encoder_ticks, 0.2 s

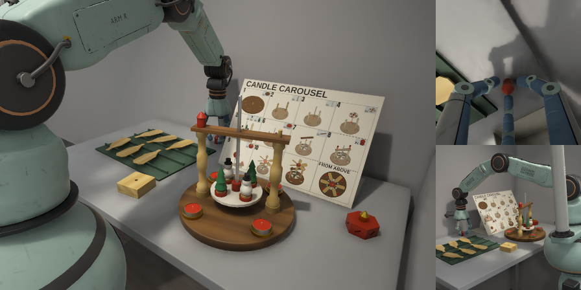R joints -9 60 60 -2 53 81, 625 107 23, 0 0 -100, 33 -94 0, 35, tips 0 -25 147, 22 13 147, -22 13 147. Torso joints 279. Base. Camera -150 -400 399, 77 50 -40, 55 -84 1
1942,2730,2728,2030,2649,2968,35,0,-25,147,22,13,147,-22,13,147,279,0,0,2048

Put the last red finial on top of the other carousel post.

1942,2731,2728,2030,2648,2967,35,0,-25,147,22,13,147,-22,13,147,279,0,0,2048
